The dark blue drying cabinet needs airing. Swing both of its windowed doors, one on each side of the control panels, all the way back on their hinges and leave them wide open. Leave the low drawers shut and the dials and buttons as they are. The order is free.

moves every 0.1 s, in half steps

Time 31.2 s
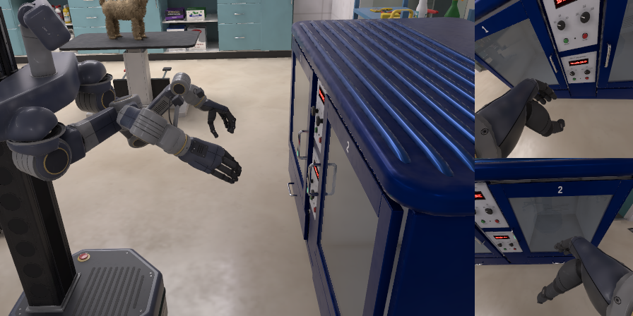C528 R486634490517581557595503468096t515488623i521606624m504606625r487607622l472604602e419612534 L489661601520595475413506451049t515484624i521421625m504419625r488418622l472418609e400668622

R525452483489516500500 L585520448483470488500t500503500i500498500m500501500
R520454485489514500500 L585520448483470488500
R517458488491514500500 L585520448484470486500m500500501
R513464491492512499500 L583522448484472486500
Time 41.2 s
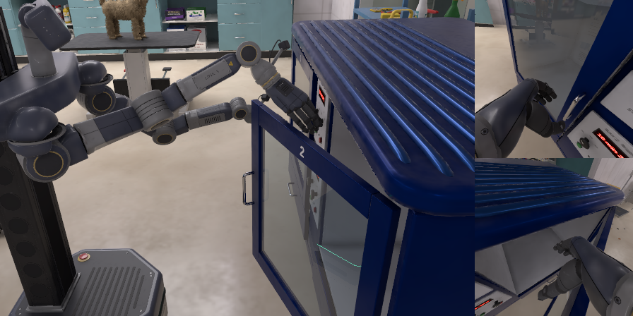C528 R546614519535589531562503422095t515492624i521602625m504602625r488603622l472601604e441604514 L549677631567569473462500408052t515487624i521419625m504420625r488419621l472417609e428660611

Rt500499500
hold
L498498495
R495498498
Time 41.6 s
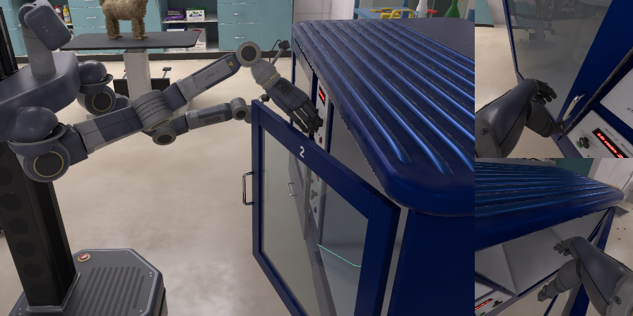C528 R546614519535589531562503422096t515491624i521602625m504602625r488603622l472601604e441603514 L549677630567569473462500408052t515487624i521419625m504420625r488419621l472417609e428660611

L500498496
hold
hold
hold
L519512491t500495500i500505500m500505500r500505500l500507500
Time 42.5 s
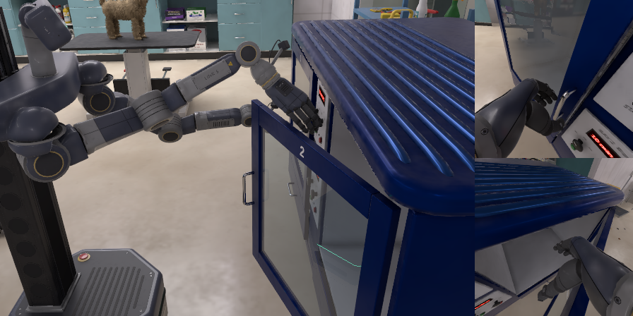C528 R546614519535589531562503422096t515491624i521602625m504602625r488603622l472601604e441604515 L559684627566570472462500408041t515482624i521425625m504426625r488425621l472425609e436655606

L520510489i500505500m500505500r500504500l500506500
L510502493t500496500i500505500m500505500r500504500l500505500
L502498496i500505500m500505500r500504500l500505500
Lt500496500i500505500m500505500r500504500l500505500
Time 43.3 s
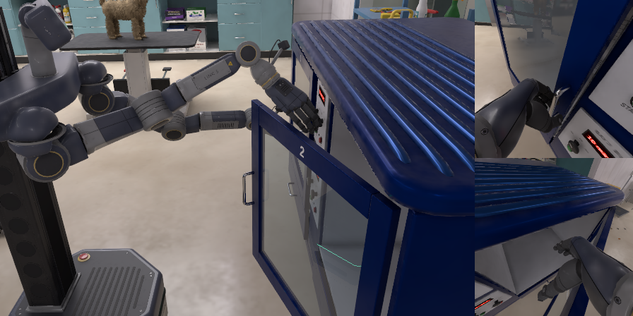C528 R546614519534589531562503422096t515491624i521602625m504602625r488603622l472601604e441604515 L562686625567569473462500408020t515473624i521438625m504437626r488435621l472438609e439653604

R474502490505510509500 Lt500496500i500505500m500500499r500504500l501504500
R461498485507514510500 Lt500496500i500505500m500500499r500504500l500504500
R450494480507516510500e481500522 Lt499495500i500505500r500504500l500504500
R435496473507518510500e472502533 Lt499495500i500505500r500504500l500504500
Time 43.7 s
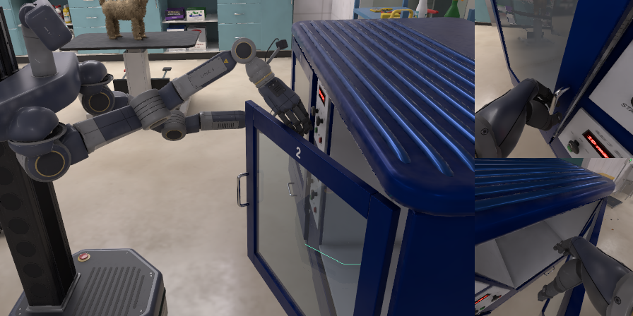C528 R538614517531590532554511417096t515491624i521602625m504602625r488603622l473602604e438603518 L562686625566570473462500408013t515468624i521444626m504438625r488440621l472443609e439653604

R428496470508520510500e471510531 L495496498t500495500i500506500r500504500l500504500
R424498464507522510500e472516529 L485496500t500495500i500501500r500504500
R423498461506522507500l498500500 L471496500500502500500t500495500r500504500
R420496457505524504500 L451498502501504503500t500495500i499503498r500504500
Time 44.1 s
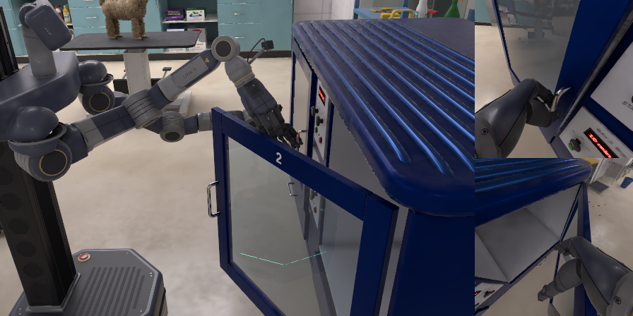C528 R522613509531590532540518410096t515491624i521602625m504602625r488603622l472602604e430607526 L559686626566569472461500408008t515462624i522441627m504437625r488445621l472447609e436655606

R421496451503526503500l499500500 L434498505501504503500t500495500m500501500r500504500e445542525
R424498444501526503500l499498501 L416500510503504503500t500498499i498513497r500502500l500499500
R429498439499524502500l500500501 L408498509503508503500t501490496i498518495m500503499
R436502432498524499500l501498501e487522509 L405498516500508504500t501489496i499511497m500504499r500501500l501500500
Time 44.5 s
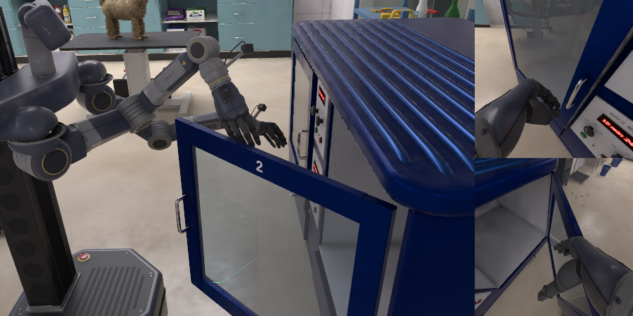C528 R505613498535590527522520404096t515491624i521602625m504602625r488603622l472601604e425612530 L542686628564572471458501409000t515458624i521447626m504438625r488448621l472447609e421666610

R442502423496522498500l500501500e490518507 L405498521500506504500t501488496i499509497
R449502418495522498500 L408498524503506503500t501497499i500504499m501500500l500501500
R455502411493522497500 L407498526503508503500t501500500
R459504407493520497500l500501499 L408498529502508505500i500504499e435522499
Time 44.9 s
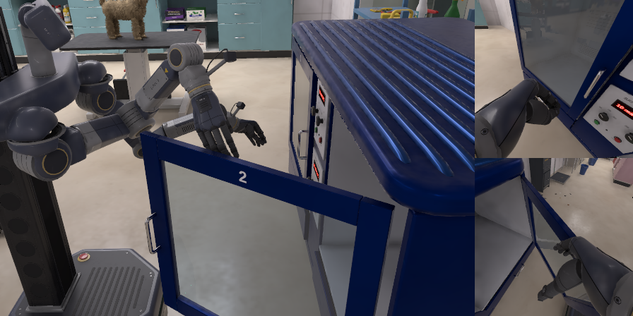C528 R494613480541589517506516401096t515491624i521602625m504602625r488602622l472601604e424617530 L522686633560574469454501411000t514457623i521448626m504441624r488449621l472447609e405675610

R463504407491520496500 L409498531502508505500e437518498
R469504405491520496500r499501499 L411498537502508505500t501498499m499500500e444518492
R471504404490518498500r500501500l501499501 L412498539503508503500e450516490
R475506405488518497500 L413498542503506503500e453512492
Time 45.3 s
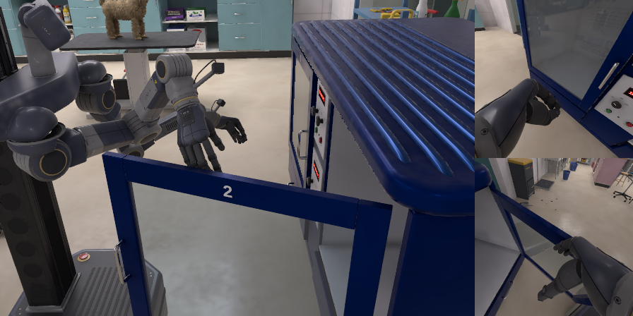C528 R487614458545589504491509401095t515491624i521602625m504601626r487603621l472602604e430620526 L502686641556576468449501414000t514458624i521449626m504440625r488449621l472448609e392679608

R479506407488516497500l500499501 L417498543502506505500
R482504408489514500500m500501500r500499500l499501500e531508470 L427496540500506504500t501497499
R486504410489514500500e533504467 L441498533501506503500
R489504412490512498500e531504466 L458498525
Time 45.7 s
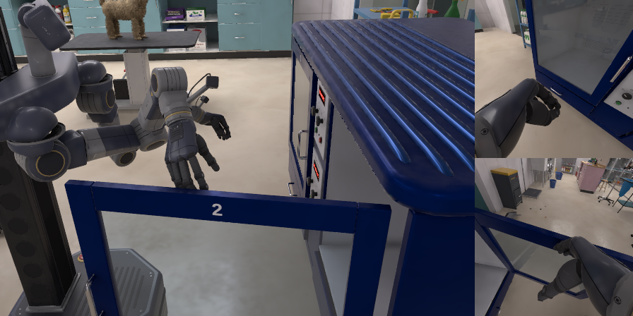C528 R483615438546588492480501402096t515491624i521602625m504602626r488602622l472601604e437622519 L486686650553578466446500416000t514458624i521449626m504440625r488449621l472448609e385681607

R494504421490510498500 L470498517501502503500
R495502452494506499500 L482498510
R496502485l500501499
R498498499
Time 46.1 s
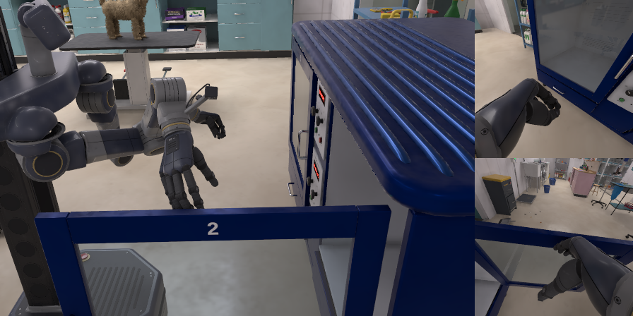C528 R483616426546588486475497403096t515491624i521602625m504602625r488602622l472600605e441623514 L482686653551579466445500417000t514458624i521449626m504440625r488449621l472448609e384680607

hold
hold
hold
R498502499 L500496500
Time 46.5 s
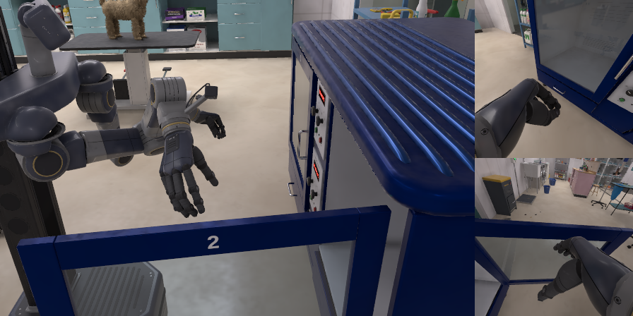C528 R483616427546588485475497403096t515491624i521602625m504602625r488602622l473598605e441623514 L482686653551579466445500417000t514458624i521449626m504440625r488449621l472448609e384680607

R500502500
hold
R499500497
hold
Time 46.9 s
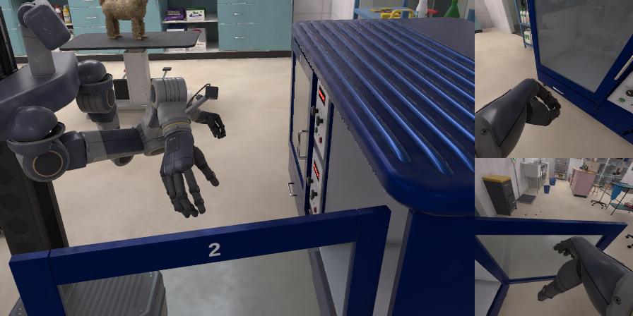C528 R483616427546588485475497403096t515491624i521602625m504602625r488602622l473598605e441623514 L483686653551579466445500417000t514458624i521449626m504440625r488449621l472448609e384680607

hold
hold
hold
R496500479498502499500 L516494494499498497500t501499500i500501499m500499500r500497501l500497501
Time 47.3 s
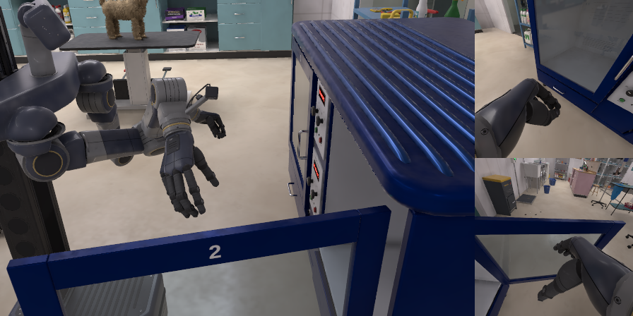C528 R483616427546588485475497403096t515491624i521602625m504602625r488602622l473598605e441623514 L483686653551579466445500417000t514458624i521449626m504440625r488449621l472448609e384680607

R496500456496504500500 L536492488499494497500t501510501i500489502m500492501r499488501l498489502
R498502442496506500500 L552492482499492497500t501522501i501478500m500486501r499477501l499481501
R499504438494506499500 L562494480497490497500t500524501i500477500m500486501r500481500l501481500
R501502439494504499500e520500470 L570494477497488497500m500489500r501489499l501484499
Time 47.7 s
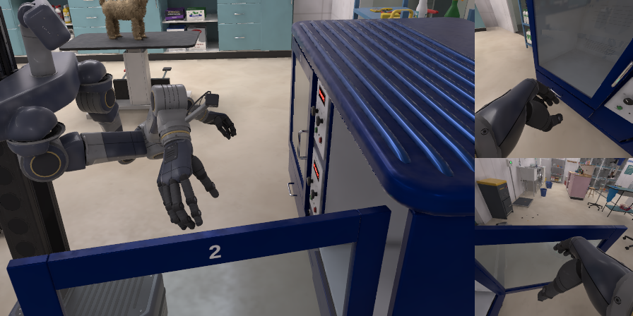C528 R483617415545587480472493404096t515491624i521602625m504602625r488602622l473598605e445624508 L494685650555577468450500414032t515476625i522431626m504428626r487430623l471430610e389679609

R500502441494504499500e519496467 L575492475497488497500i499492499r501492499l501490499
R501502445494504499500e517502466 L581492471498486495500l500494499
R501502450494504499500e515502472 L585490468496486494500
R501502454 L588492465497486492500i500499500
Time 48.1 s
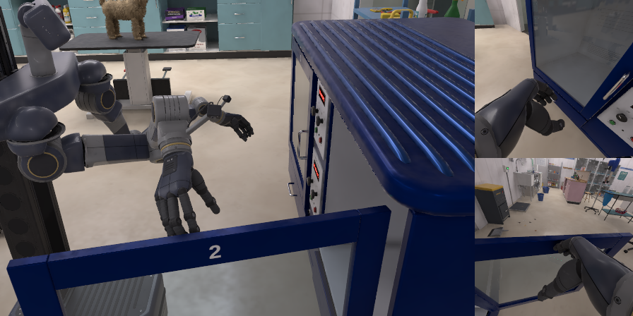C528 R483617403544586475469489406094t515491624i520598626m504602625r488602622l473598605e449623501 L512683644560574471458498409046t515484625i521423625m504422625r488422622l472420609e400675612

R500502456496502498500i501504499 L588492465497484492500e561478501
R501502459496502500500i501506498 L585490464499484493500e561474497
R500502465496502500500 L580490464500484491500e562476489
R500502476 L576494464498486490500e560476483
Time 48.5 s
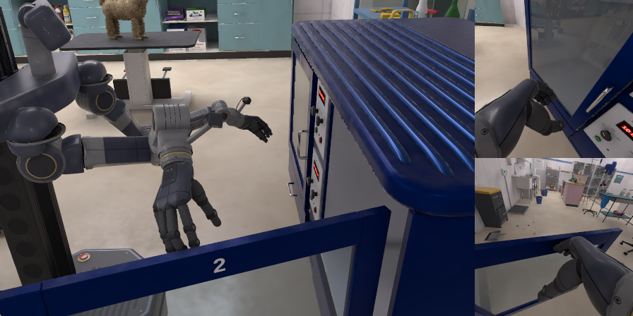C528 R484618394544585472468486406095t515491624i521600626m504602625r488602622l473598605e452623495 L532682636567570478469499405047t515484625i521423625m504422625r488422622l472420609e414670611

R501500483498502499500i500502499 L569494468498486490500e558476483
R499498488 L562492471500488491500
R497500492i500503499 L552492473501488494500
L541494477501490494500
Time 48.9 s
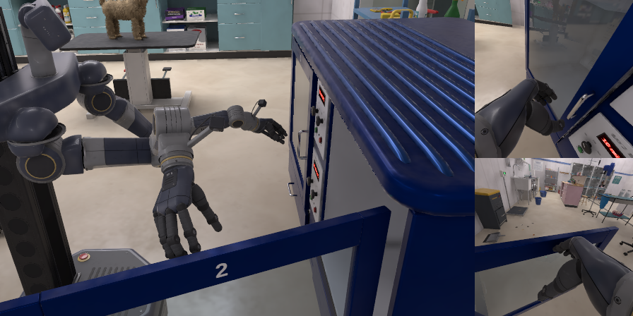C528 R484618392544585471467485407094t515491624i521598626m504602625r488602622l473598605e452623493 L546681630573566484478500402047t515484625i521422625m504422625r488422622l472420609e426665607

L530496483500494496500
L515496491499496497500
R498498499
hold
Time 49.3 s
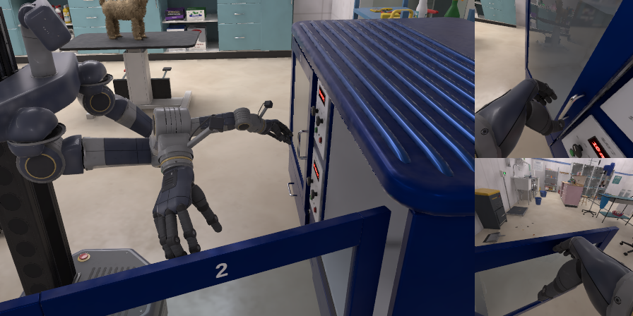C528 R484618392544585471467485407094t515491624i521599626m504602625r488602622l473598605e452623493 L551680627575564486481500402047t514484625i521423625m504422625r488422622l472420609e430663605

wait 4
L497500501
hold
hold
hold
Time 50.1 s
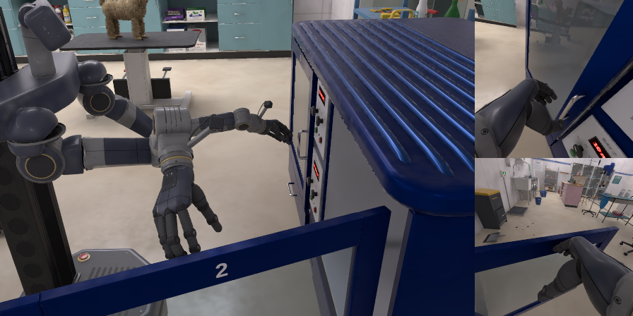C528 R484618392544585471467485407094t515491624i521599626m504602625r488602622l473598605e452623493 L551680628575564486481500402047t515484625i521423625m504422625r488422622l472420609e430663605

R497498516500498500500 L517504492t500494500i500505500m500505500r500505500l501506500
R495498535503498499500 L534512487
R495498555506496501500 L542516486t500494500i500505500m500505500r500505500
R495496570506494501500 L539518491t500494500i500505500m500505500r500505500l500505500
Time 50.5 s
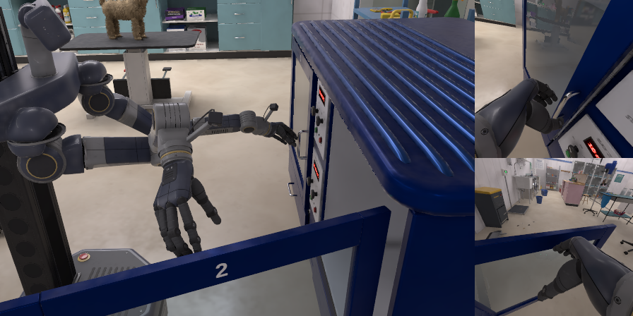C528 R484618399544586474469487406095t515491624i521599626m504602625r488602622l473598605e450624498 L557683626575564486481500402037t515479625i521427625m504427625r488427622l473425609e435659603

R492494575507496499500e474500552 L529514493t500494500i500505500m500505500r500505500l500505500
R492496571509496500500 L520508496t500494500i500505500m500505500r500505500l500505500
R495496559506496501500 L508502497t500494500i500506500m500505500r500505500l500505500
R496496542504496500500 Lt500494500i500505500m500505500r500505500l500505500
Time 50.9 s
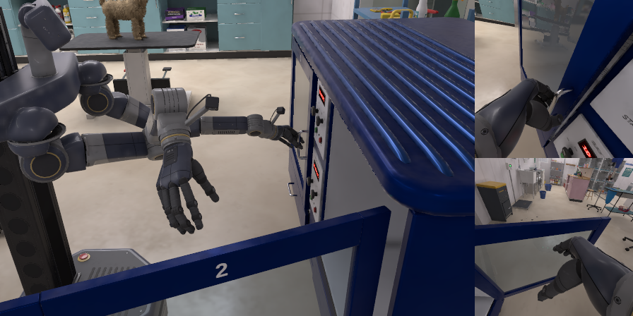C528 R483617415546587479472492404095t515491624i521599626m504602625r488602622l473598605e445624508 L562686625575564486481500402024t515472625i521433626m504433625r488433622l473431609e440654600

R497498521 L498498499t500494500i500506500m500505500r500505500l500505500
Lt500494500i500506500m500505500r500505500l500505500
Lt500494500i500506500m500506500r500505500l500505500
Lt500494500i500506500m500501500r500505500l500505500
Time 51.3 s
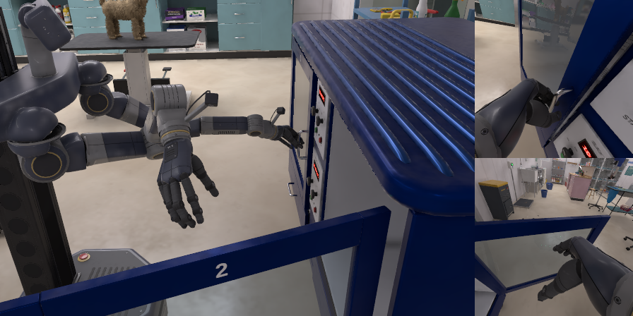C528 R483616418546587481473493404095t515491624i521599626m504602625r488602622l473598605e444624510 L562686625575564486481500402011t515465625i521441626m503437626r488439622l472438609e440654600

Lt500494499i500506500r500505500l500505500
Lt500494499i500506500r500505500l500505500
Lt500497499i500503499m501503499r500506500l500505500
Lt501490497i500506497m501505498r500502499
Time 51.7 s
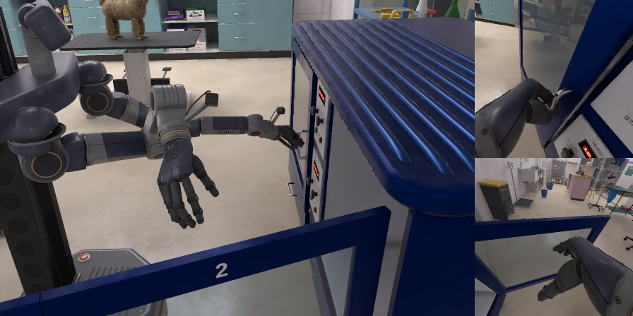C528 R483616418546587481473493404095t515491624i521599626m504602625r488602622l473598605e444624510 L562686625575564486481500402002t515458624i521445626m504437626r488443623l472444609e440654600

Lt502480491i499512494m501508497r500505498
Lt504469483i499516492m500510495r501507497
Lt504469483i499516493m500510496r501507497
Lm500510496
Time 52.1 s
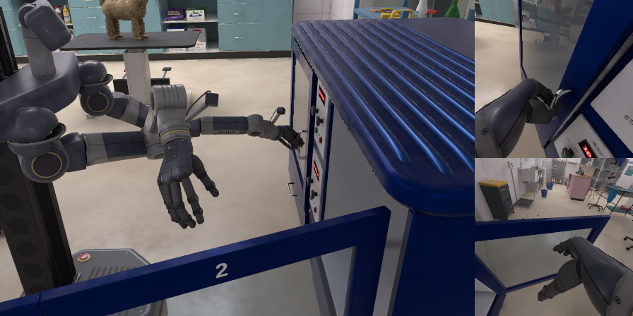C528 R483616418546587481473493404095t515491624i521599626m504602625r488602622l473598605e444624510 L562686625575564486481500402000t515455623i524448624m504439625r487443622l472446609e440654600

L495496496t504471484i496513494r501508497
L486496496r501508497
L476496496500502500500m501511495
L459498499499506502500r502509496
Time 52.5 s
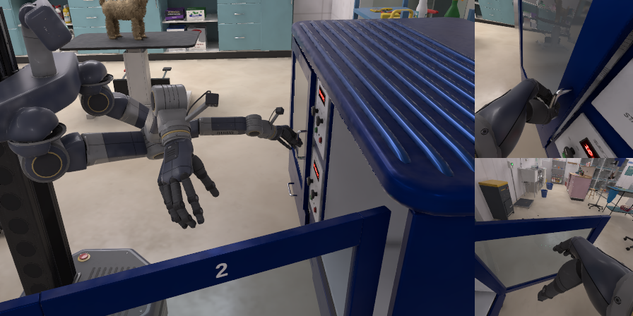C528 R483617418546587481473493404095t515491624i521599626m504602625r488602622l473598605e444624510 L561686625575565486481501402000t514454623i520447624m504439626r487442623l472446609e438657601

L445498501497508501500i500515493e450540523
L432498504497508501500e438544525
L422498507499510502500e432548520
L412496511501512503500t505472485i495511495e425550516
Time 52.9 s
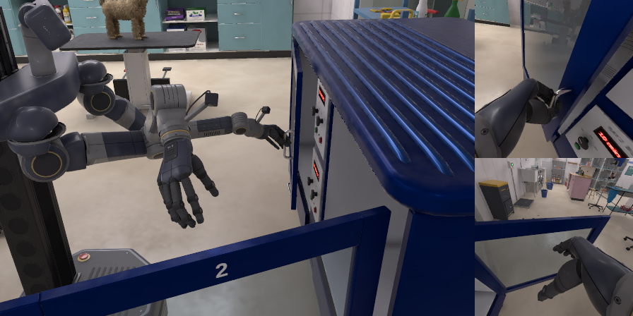C528 R483616418546587481473493404095t515491624i521599626m504602625r488602622l473598605e444624510 L546686627572566481474501403000t515454623i526451623m505439625r488442622l472446609e425667606

L405496516500514504500e417546513
L401496521500514504500t506473485e417540509
L401498525500514504500i496512494
L404498529500514504500
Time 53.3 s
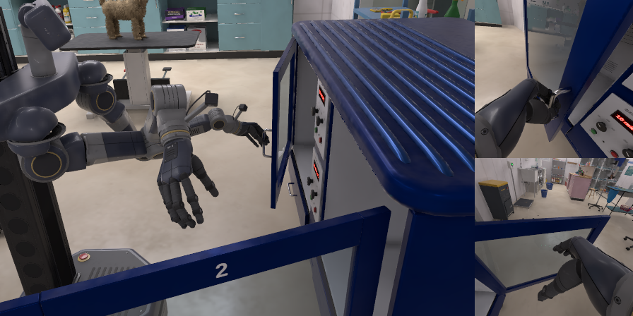C528 R483616418546587481473493404095t515491624i521599626m504602625r488602622l473598605e444624509 L525686632568569475465501406000t513453622i522449624m505439625r487441622l472446609e406676608

L405498531500514504500t508474485r501510495
L406498534500514504500r501511495
L406498539500514504500i499513495e441512495
L409500542500516504500t510474486r502511495e446508498
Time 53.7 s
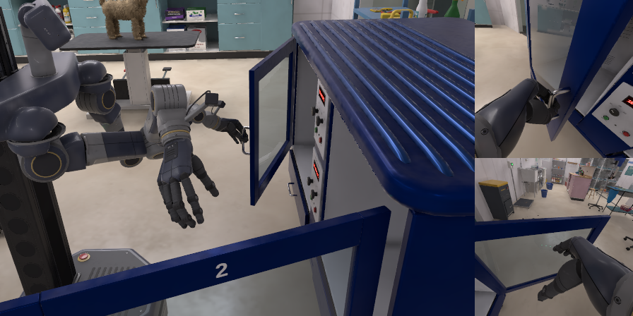C528 R483616418546587481473493404095t515491624i521599626m504602625r488602622l473598605e444624510 L504686640562572469455501411000t512453622i520448624m505440625r487441622l472446609e392680605

L412500544500514504500e455506497
L423498540500512504500t507473485
L439498534501510503500i501513494m499509496r502509496
L455498526499508502500
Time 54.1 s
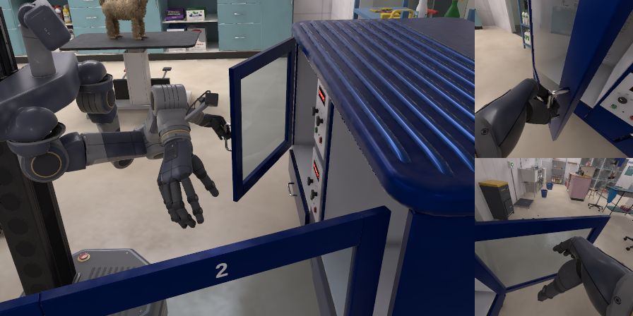C528 R483616418546587481473493404095t515491624i521599626m504602625r488602622l473598605e444624509 L487686649558574465447501415000t512452622i519448625m505440625r487441622l472446609e384681605

L468498518499506502500
L483498508i499511495
L494498499
L499498497m501510495
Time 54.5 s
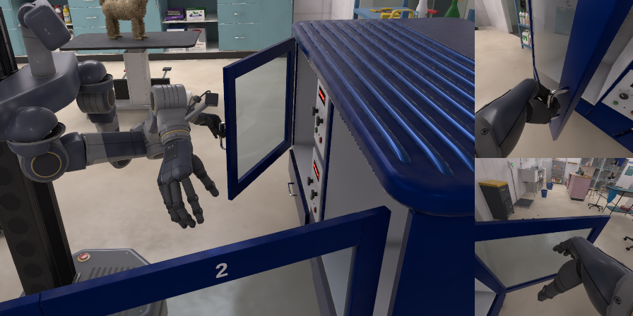C528 R483616418546587481473493404095t515491624i521599626m504602625r488602622l473598605e444624509 L483686652556574463444501417000t512451621i521448624m504439625r487440622l472446609e382681605

hold
Lt505480490i499508497m500508497r501507497
L499496497t502493497i500503499m499503499r500503499
L499494497t500501500i500499500m499499500r500499500l500499500
L499492497t500502500i500498500m500498500r500498500l500497500
Lt500503500i500497500m500497500r501497500l500496500
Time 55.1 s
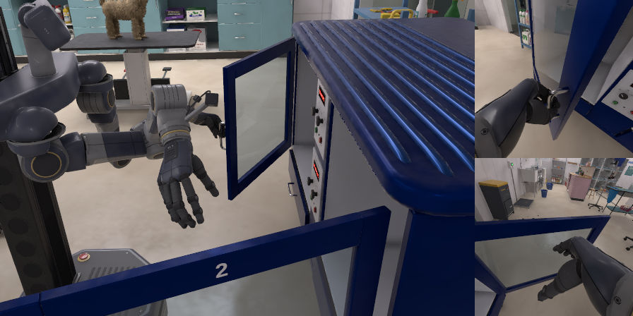C528 R483616418546587481473493404095t515491624i521599626m504602625r488602622l473598605e444624509 L483686652556574463444500417000t511453622i521446625m503437626r487438622l472445609e382681605

L500492500t501504500i500496500m500497500r501496500l500495500
L499490502t502517502i500488500m500491499r500491499l500489500
L494490504t503526502i500483500m500485499r501486499l500482501
L490490507502498501500t502532502i500478501m501480500r500482500l500477501
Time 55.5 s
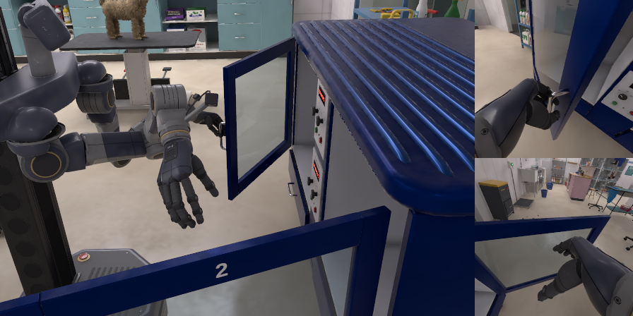C528 R483616418546587481473493404095t515491624i521599626m504602625r488602622l473598605e444624509 L482684652556574463444500417021t513468623i521435625m504428625r487429622l472433610e382681606

L489486510507492503500t502532501i500471501m500477501r500478501l499473498
L484480510514486504500t501530500i500470500m500474500r500477501l499477495
L476468509519482506500r500483499l501484495
L471452507521480507500t500511499m500492499r500490499l501491496
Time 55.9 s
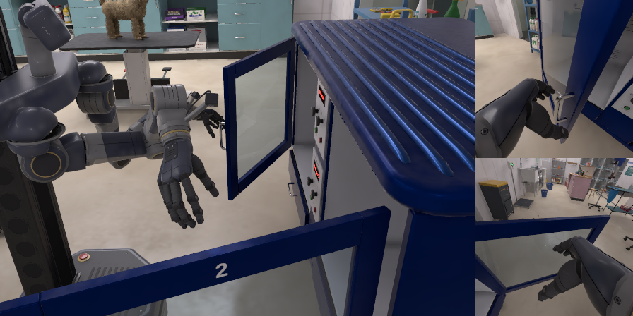C528 R483616418546587481473493404095t515491624i521599626m504602625r488602622l473598605e444624509 L479680655556579475452507412090t515505624i521401626m504398626r488402623l472404607e382682605

L472440489523480508500t500504500
L474436471524482511500r500498500e502498501
L479432449523484508500e506496505
L485428432522486505500
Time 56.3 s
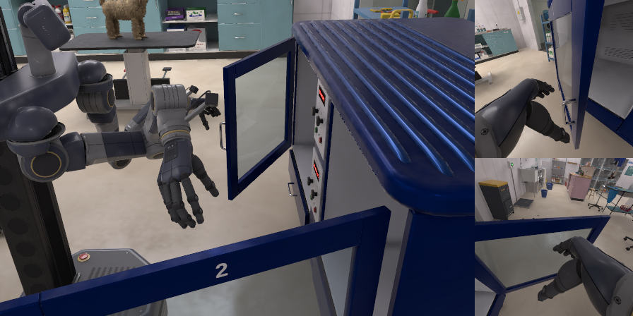C528 R483616418546587481473493404095t515491624i521599626m504602625r488602622l473598605e444624510 L473666650553585498465520409096t515509624i521399625m504397625r487398622l472399604e383682604

L492430420520488505500
L497432415517490501500
L504438418517492497500
L516442426516492494500e552476535
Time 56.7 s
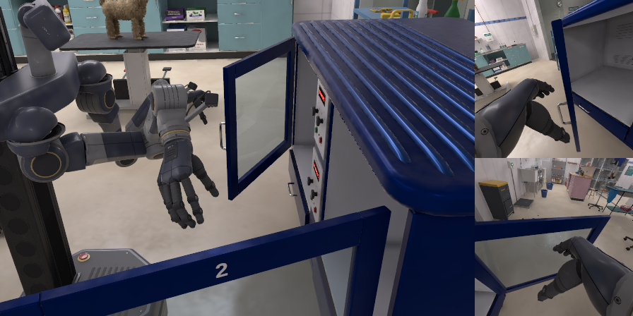C528 R483616418546587481473493404095t515491624i521599626m504602625r488602622l473598605e444624510 L472652634553584515473533410096t515509624i521398625m504397625r487398622l472399604e390680607

L532446435517494492500e563468540
L547450444517496492500e573464533
L562454456517496492500e579460525
L572456467517496492500e579456518
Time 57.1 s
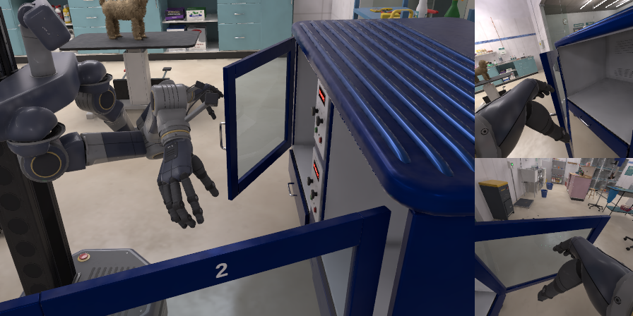C528 R483616418546587481473493404095t515491624i521599626m504602625r488602622l473598605e444624510 L482640622557577528480546414096t515509624i521398625m504397625r487398622l472399604e405672614

L580456479514494493500e579452514
L584458494511492496500e577448509
L585460512507492499500e570446505
L579464525504490500500e561448501
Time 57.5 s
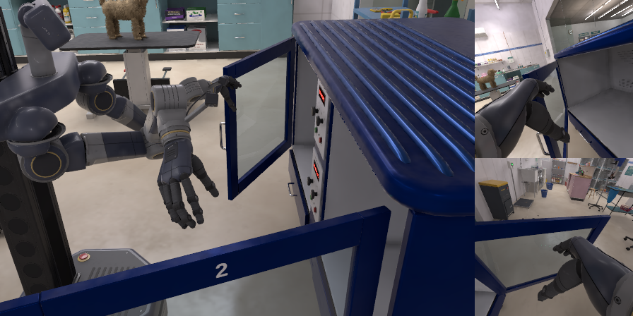C528 R483617418546587481473493404095t515491624i521599626m504602625r488602622l473598605e444624510 L501631621557573538486554417096t515509624i521398625m504397625r487398622l472399604e423660616

L565468536502486501500e551454499
L550474540500486500500e538460498
L526486525498492499500e520478500
L505496509
